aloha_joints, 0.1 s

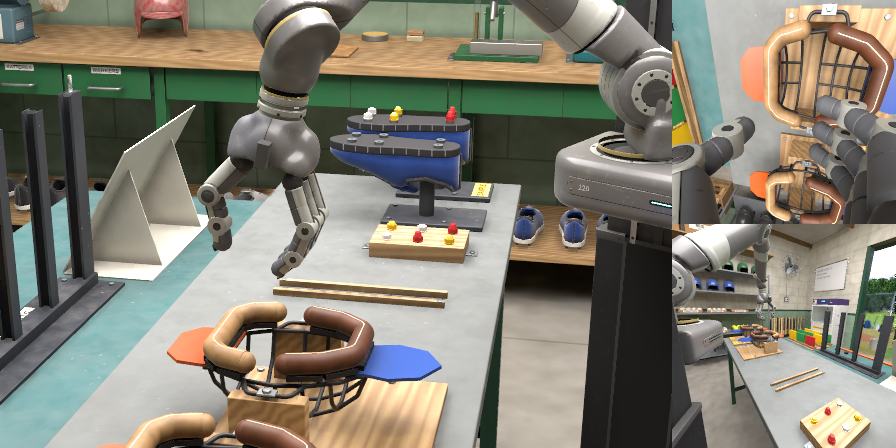R joints 50 46 53 85 -71 75 -126, 680 -220 264, 11 -17 -98, -46 86 -20, 62, tips 0 -44 175, 30 42 178, 0 42 178, -30 42 178. Torso joints 815. Base. Camera 1635 729 746, -72 -61 -32, -65 76 0
[0.871, 0.803, 0.919, 1.482, -1.239, 1.315, -2.195, 0.41, 0.000, -0.044, 0.175, 0.030, 0.042, 0.178, 0.000, 0.042, 0.178, -0.030, 0.042, 0.178, 0.815, 0.000, 0.000, 0.000]

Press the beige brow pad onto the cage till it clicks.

done
